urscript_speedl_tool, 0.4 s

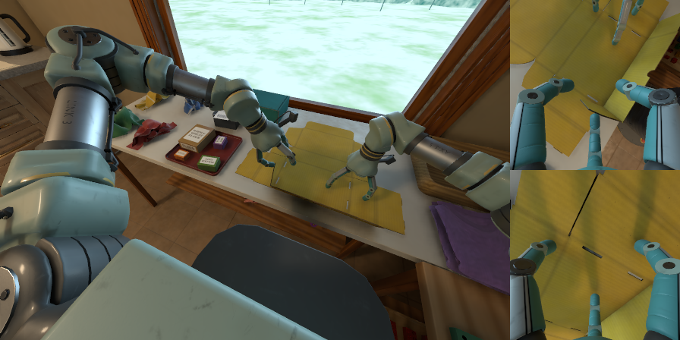R 336 498 369, -2 100 2, -40 1 -92, 126, tips 0 -70 147, 62 36 147, -62 35 147. L 91 392 397, 55 84 6, 55 -30 -78, 71, tips 0 43 146, 38 -22 146, -37 -22 146. Base. Head 23 49. Camera 521, 0 75 66, 100 0 0

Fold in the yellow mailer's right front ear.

speedl(in_tool([0.006, 0.032, -0.116, 0.10, -0.20, -0.07]), a=5) # right
rq_move(77) # right
set_thumb([0.000, 0.017, 0.000]) # right
set_index([-0.031, -0.018, 0.000]) # right
set_middle([0.031, -0.020, -0.001]) # right
speedl(in_tool([0.065, 0.011, 0.010, 0.30, -0.07, -0.68]), a=5) # left
rq_move(128) # left
set_thumb([0.000, 0.000, 0.000]) # left
set_index([0.000, 0.000, 0.000]) # left
set_middle([0.000, 0.000, 0.000]) # left
set_base([0.000, 0.000, 0.000])
set_head([0.00, 0.00])
